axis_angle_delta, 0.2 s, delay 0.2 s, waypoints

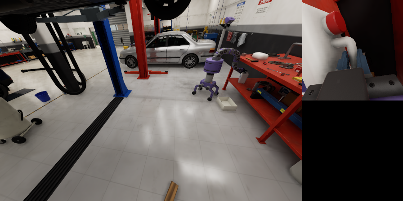R 555 504 631, 77 59 -25, 30 1 95, 21. Base. Camera 892 -2541 1580, -64 50 -58, 65 76 -7

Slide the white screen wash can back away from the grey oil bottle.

position: -4.1 2.8 1.2; rotation: 0.77 -0.58 -0.25 3.0; gripper: 0.0
